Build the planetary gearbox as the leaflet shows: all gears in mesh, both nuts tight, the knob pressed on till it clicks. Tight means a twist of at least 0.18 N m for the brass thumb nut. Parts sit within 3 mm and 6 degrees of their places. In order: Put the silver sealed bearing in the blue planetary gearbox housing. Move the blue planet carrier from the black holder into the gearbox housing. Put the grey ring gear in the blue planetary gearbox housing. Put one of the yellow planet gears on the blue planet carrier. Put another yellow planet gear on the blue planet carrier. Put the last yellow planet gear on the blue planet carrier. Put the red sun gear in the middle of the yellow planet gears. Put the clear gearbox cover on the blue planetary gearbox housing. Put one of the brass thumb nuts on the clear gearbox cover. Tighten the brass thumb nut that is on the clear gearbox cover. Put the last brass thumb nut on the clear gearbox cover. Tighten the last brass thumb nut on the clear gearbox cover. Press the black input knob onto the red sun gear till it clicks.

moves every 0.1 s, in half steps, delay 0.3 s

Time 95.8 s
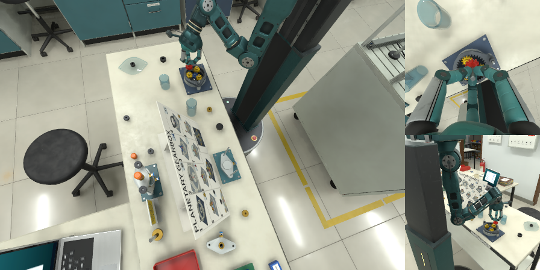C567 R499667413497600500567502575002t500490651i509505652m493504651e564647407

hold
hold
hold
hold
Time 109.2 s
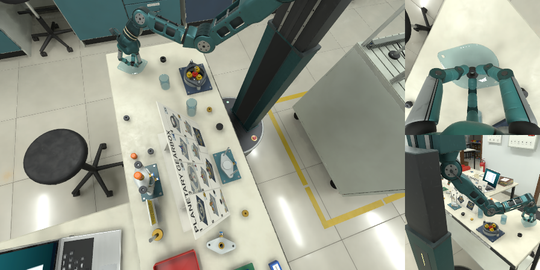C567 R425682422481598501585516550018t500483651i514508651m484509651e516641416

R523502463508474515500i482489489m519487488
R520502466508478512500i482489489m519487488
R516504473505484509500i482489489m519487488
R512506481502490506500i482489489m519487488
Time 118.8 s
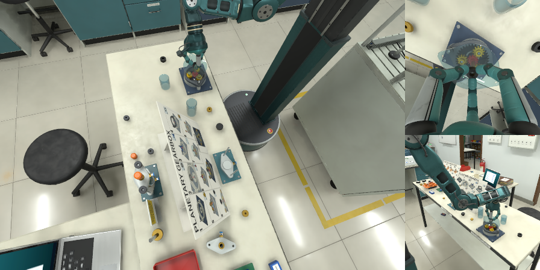C567 R502668411500600500471500596018t500483651i514508651m484509651e563607428

R500522500t499515492i484488489m517483488
R500524500t499515492i484488490m517483488
R500522500t499515492i484488490m517483488
R500520500t499515492i484488490m517483488
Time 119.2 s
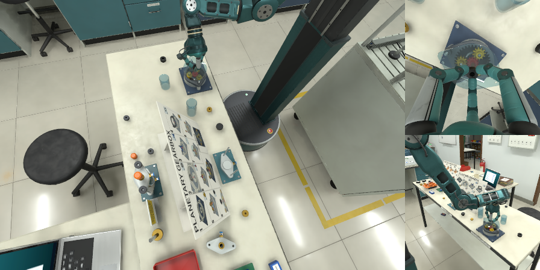C567 R502672411500600499471500596018t500483651i514508651m484509651e563607428

R500514500t499515492i484488490m517483488
R500508500t499515492i484488490m517483488
Ri484488490m517483488
Rt499514493i484488490m517483488
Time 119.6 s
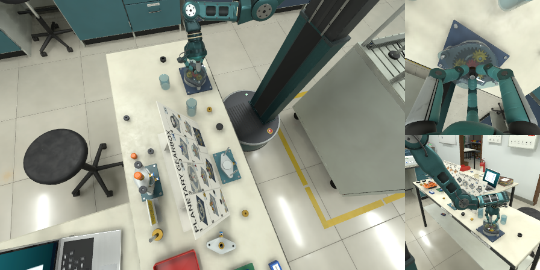C567 R502676411500600500471500596018t500483651i514508651m484509651e562606428

Rt499515493i484488490m517483488
Rt499511495i488491493m514488492
Rt500504499i496497498m505495498
R500498500t500499500i501500500m499500500
Rt500499500
R500498500t500498499i501501499m499501499
Rt500498499i502501499m499501499
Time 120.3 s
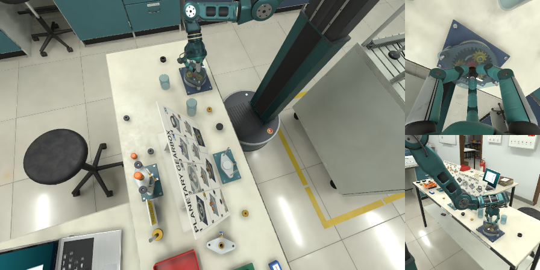C567 R502676411500600499471500596020t500482652i515509652m483510652e562606428

R500496500t500495500i505503500m496502500
R500490500t500495501i506503501m495503501
R501480499t500495501m496502501
R504468493497502503500
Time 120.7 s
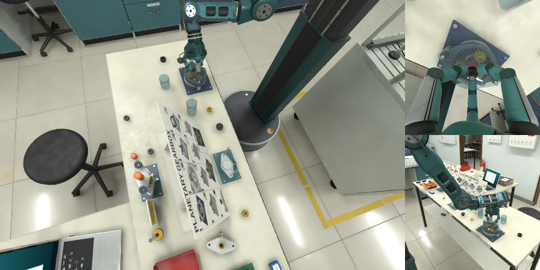C567 R502676411500600499471500596026t500479651i518510651m481511651e562606428

R511458485496502507500
R524460462494504516500
R538470438491504522500
R549482420487508523500
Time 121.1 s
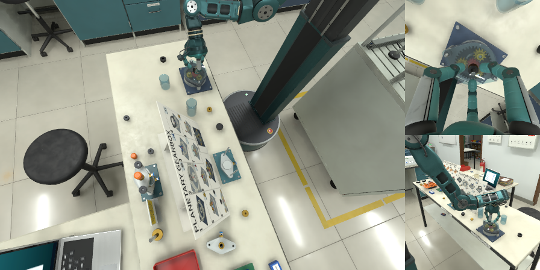C567 R503669410497600498472501596035t500474652i522513652m477513652e566608428

R553492413485512522500
R554498411485512516500
R551502411485512508500
R547508416486510503500
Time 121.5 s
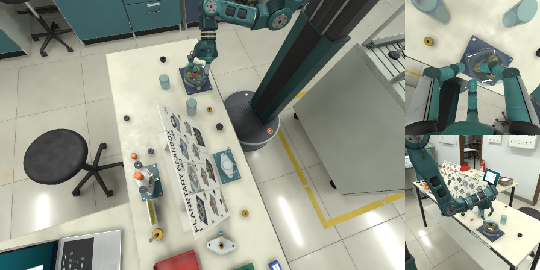C567 R511665395481598491477505597035t500474652i522513652m477513652e583615425

R545514419487506505500
R538524435490504505500
R529530453493502505500
R516530474494502503500
